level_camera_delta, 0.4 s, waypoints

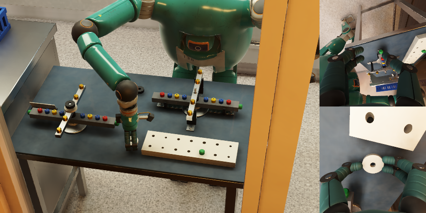R -146 1303 1283, 0 100 0, 6 0 -100, 40, tips 0 -30 130, 12 27 131, -12 27 131. L 365 1181 1412, -46 88 12, -48 -13 -87, 42, tips 0 30 146, 12 -29 147, -12 -28 147. Base. Camera 1303, -2 66 75, 100 4 0

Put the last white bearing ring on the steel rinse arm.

R501480501500495500484t500506498i500496499m500495499 L500500500500500500501t500500500i500500500m500500500 B500500500
